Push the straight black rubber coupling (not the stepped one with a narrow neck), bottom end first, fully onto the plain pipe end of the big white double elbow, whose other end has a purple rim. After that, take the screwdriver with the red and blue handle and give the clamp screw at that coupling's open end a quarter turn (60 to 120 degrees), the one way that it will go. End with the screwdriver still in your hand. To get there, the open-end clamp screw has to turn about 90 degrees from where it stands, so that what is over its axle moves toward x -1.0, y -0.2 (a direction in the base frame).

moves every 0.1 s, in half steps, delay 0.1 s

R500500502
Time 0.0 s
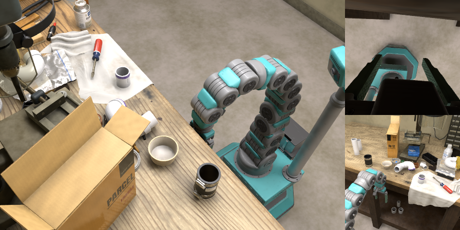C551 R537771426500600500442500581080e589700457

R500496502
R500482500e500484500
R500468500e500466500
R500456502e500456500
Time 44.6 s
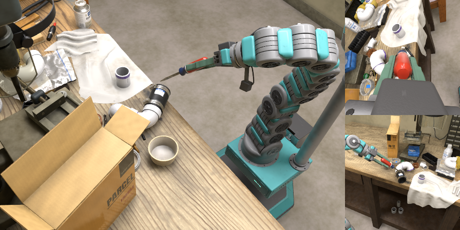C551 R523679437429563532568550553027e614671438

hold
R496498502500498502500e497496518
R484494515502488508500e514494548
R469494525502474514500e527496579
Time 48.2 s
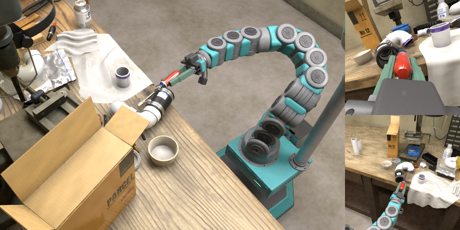C551 R506715454426498433439542567027e617714517

R503500470500508500500e511492474
R495500474500506500500e499492482
R493500478e494496492
R496500490e494494496
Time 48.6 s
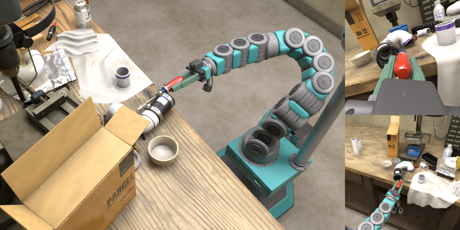C551 R508715449421499439444542572027e621712510

R498498506e504490494
R501496518e510484492
R503492528e516480487
R507488528e516484491
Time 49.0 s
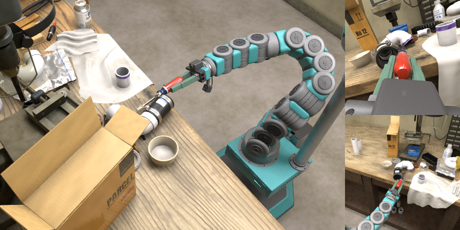C551 R508714449421499439444542572027e621710509

R507486524e516490495
R506490514e510496500
R502496504
hold
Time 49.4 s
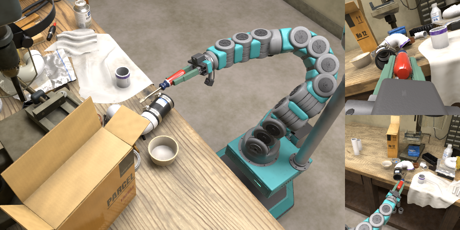C551 R509712454421499439444542572027e625707507

hold
hold
hold
hold
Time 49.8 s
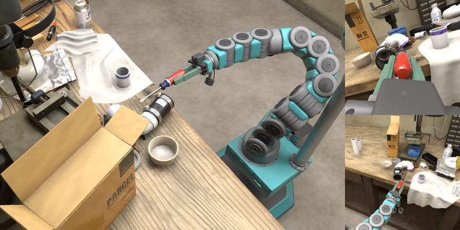C551 R509712454421499439444542572027e625707507

hold
hold
hold
hold
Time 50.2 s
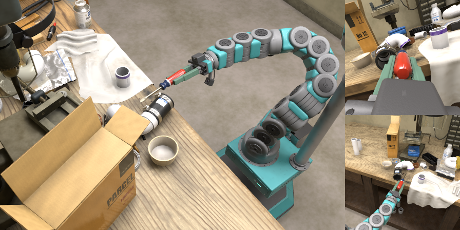C551 R509712454421499439444542572027e625707507

done
